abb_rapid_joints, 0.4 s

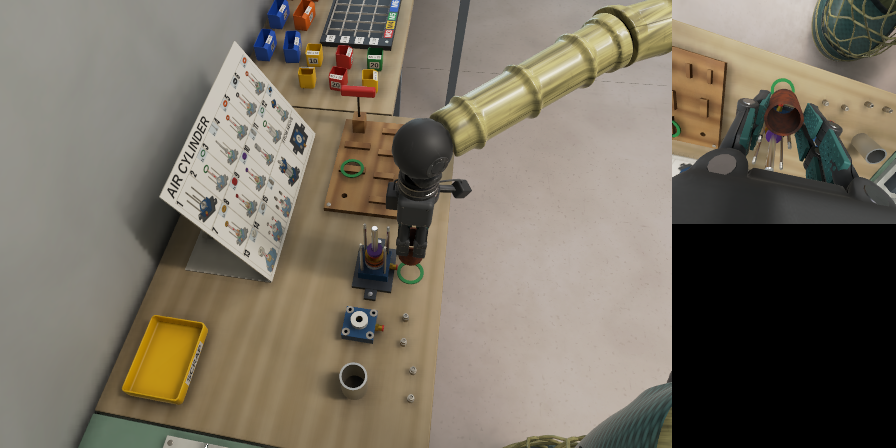R joints 146 47 51 120 -56 -80 38, 581 -199 142, 0 0 -100, -33 94 0, 45. Torso joints 453. Base. Camera 403 276 921, 33 -46 -83, -86 -51 -7
MoveAbsJ [146.0,47.2,51.3,120.4,-55.9,-79.7,37.8], vmax, fine, tool0;
g_MoveTo 44.6;
Set_torso [452.8];
Set_base [0.0,0.0,0.0];

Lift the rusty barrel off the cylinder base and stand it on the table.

MoveAbsJ [149.2,45.8,54.4,115.2,-50.8,-85.9,35.6], vmax, fine, tool0;
g_MoveTo 34.8;
Set_torso [453.9];
Set_base [0.1,0.0,0.0];
